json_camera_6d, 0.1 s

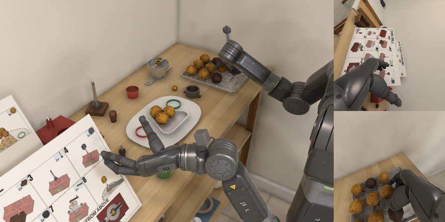R 246 -193 1419, -41 20 89, 91 -3 42, 25, tips 15 17 124, 15 72 125, 7 43 70, -10 40 63, -21 40 56. L -95 61 749, -70 -53 47, 69 -68 26, 96, tips 15 12 123, 21 -106 124, 4 -106 125, -13 -107 122, -28 -104 102. Base. Camera 772, -1 -80 -61
{"right": {"position": [0.246, -0.193, 1.419], "rotation": [-0.110, -0.979, 0.170, 0.907, -0.028, 0.421], "gripper": 0.025, "thumb": [0.015, 0.017, 0.124], "index": [0.015, 0.072, 0.125], "middle": [0.007, 0.043, 0.070], "ring": [-0.010, 0.040, 0.063], "little": [-0.021, 0.040, 0.056]}, "left": {"position": [-0.095, 0.061, 0.749], "rotation": [-0.180, -0.509, -0.842, 0.687, -0.677, 0.263], "gripper": 0.096, "thumb": [0.015, 0.012, 0.123], "index": [0.021, -0.106, 0.124], "middle": [0.004, -0.106, 0.125], "ring": [-0.013, -0.107, 0.122], "little": [-0.028, -0.104, 0.102]}, "base": [0.000, 0.000, 0.000]}

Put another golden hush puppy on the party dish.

{"right": {"position": [0.223, -0.202, 1.372], "rotation": [-0.164, -0.976, 0.143, 0.875, -0.077, 0.478], "gripper": 0.010, "thumb": [0.016, 0.031, 0.123], "index": [0.017, 0.059, 0.123], "middle": [0.007, 0.043, 0.067], "ring": [-0.010, 0.040, 0.060], "little": [-0.020, 0.041, 0.054]}, "left": {"position": [-0.095, 0.061, 0.749], "rotation": [-0.180, -0.508, -0.842, 0.687, -0.678, 0.262], "gripper": 0.096, "thumb": [0.015, 0.012, 0.123], "index": [0.021, -0.106, 0.124], "middle": [0.004, -0.106, 0.125], "ring": [-0.013, -0.107, 0.122], "little": [-0.028, -0.104, 0.102]}, "base": [0.000, 0.000, 0.000]}
